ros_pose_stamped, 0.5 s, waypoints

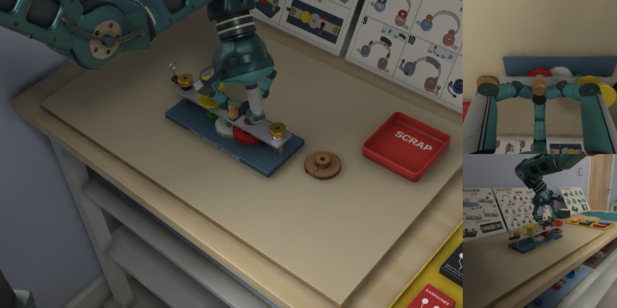R 404 -292 88, 0 -1 -100, 90 43 -1, 17, tips 0 -17 135, 14 8 135, -14 8 135. Base. Camera -441 -454 894, 67 16 -72, 13 -99 -9
pose: {position: {x: 0.4041, y: -0.2916, z: 0.0884}, orientation: {x: 0.533, y: 0.846, z: -0.005, w: 0.001}}
gripper: {position: 0.0165}
thumb: {thumb_x: 0.0000, thumb_y: -0.0171, thumb_z: 0.1347}
index: {index_x: 0.0139, index_y: 0.0080, index_z: 0.1345}
middle: {middle_x: -0.0143, middle_y: 0.0083, middle_z: 0.1349}
base: {forward: 0.0000, left: 0.0000, turn_left: 0.000}

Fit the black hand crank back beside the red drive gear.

pose: {position: {x: 0.4045, y: -0.2906, z: 0.0858}, orientation: {x: 0.533, y: 0.846, z: -0.002, w: 0.003}}
gripper: {position: 0.0019}
thumb: {thumb_x: 0.0000, thumb_y: -0.0052, thumb_z: 0.1267}
index: {index_x: -0.0031, index_y: -0.0020, index_z: 0.1205}
middle: {middle_x: 0.0027, middle_y: -0.0017, middle_z: 0.1200}
